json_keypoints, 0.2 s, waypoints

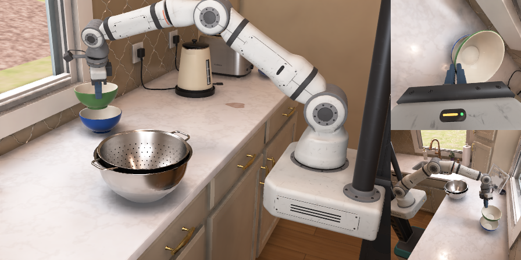R 786 60 165, 20 -23 -95, 62 -72 30, 4. Camera -133 1269 654, 39 -84 -38, -90 -43 1
{"arm": {"points": [762.8, 87.6, 279.3, 778.9, 68.5, 161.3, 794.0, 51.0, 168.7]}}

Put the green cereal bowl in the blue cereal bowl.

{"arm": {"points": [766.9, 70.2, 273.5, 785.1, 48.8, 156.3, 797.5, 34.0, 162.8]}}
